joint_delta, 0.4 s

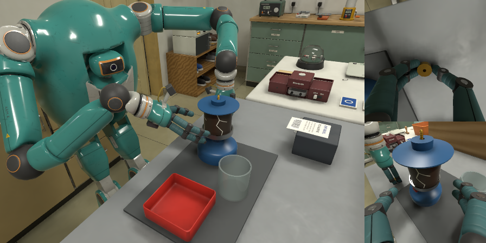R joints 45 29 -24 119 -135 65 -90, 507 11 133, 50 71 -50, 82 -57 0, 113, tips 0 -66 145, 12 64 147, -12 64 146. L joints 86 65 -79 104 -96 74 141, 474 216 17, 0 -1 -100, 14 99 -1, 24, tips 0 21 145, 12 -19 146, -12 -20 147. Torso joints 447. Base. Camera 867 -438 500, -58 63 -53, 76 65 -5

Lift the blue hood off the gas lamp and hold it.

R500500500500500500500501t500500500i500500500m500500500 L538526527522544547499533t500516500i500482500m500484500 B500500500
